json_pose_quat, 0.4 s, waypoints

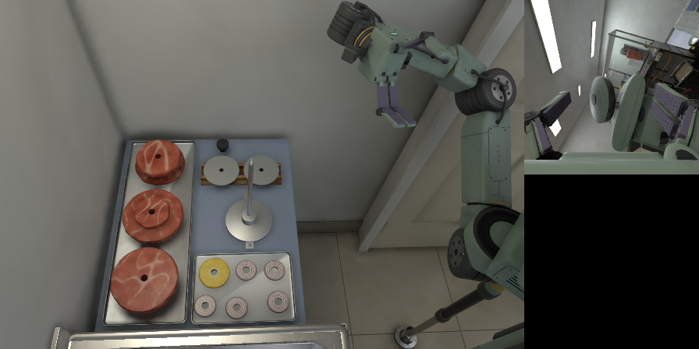R 488 45 610, -88 44 16, -2 31 -95, 120. Base. Camera 388 591 1089, 33 -43 -84, -75 -66 4
{"arm": {"position": [0.488, 0.045, 0.610], "rotation": [0.696, -0.500, -0.411, 0.312], "gripper": 0.120}, "base": [0.000, 0.000, 0.000]}

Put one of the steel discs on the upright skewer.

{"arm": {"position": [0.538, 0.013, 0.574], "rotation": [0.725, -0.572, -0.331, 0.193]}}
